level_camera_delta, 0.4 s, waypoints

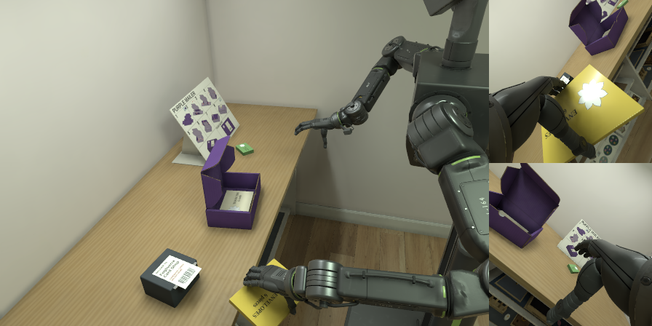R 210 668 1213, -40 91 11, -88 -42 23, 81, tips 13 -23 96, 17 101 96, 3 102 98, -11 102 95, -24 99 77. L 15 691 535, -21 97 12, 71 24 -67, 81, tips 14 22 97, 18 -100 98, 4 -100 100, -10 -99 97, -24 -92 83. Base. Camera 1629, -4 53 85, 100 7 0

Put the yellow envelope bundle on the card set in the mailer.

R500500500t500499499i500501500m500499499r500500500l500500500 L500500500500500500500t495493502i500514505m501510503r501510504l500500500 B530410626
